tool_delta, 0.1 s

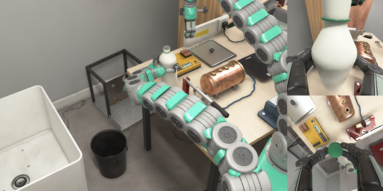R 184 835 1345, 0 100 0, 9 0 -100, 27, tips 0 -23 145, 12 21 146, -12 21 146. L 90 966 1291, 59 17 79, 80 0 -60, 72, tips 0 43 145, 12 -45 146, -12 -47 146. Camera 1176, -3 68 74, 100 4 0

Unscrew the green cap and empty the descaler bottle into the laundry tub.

R500500500500500500485t500526489i500478491m500480492 L506482443507500499485t500459488i500534493m500535494
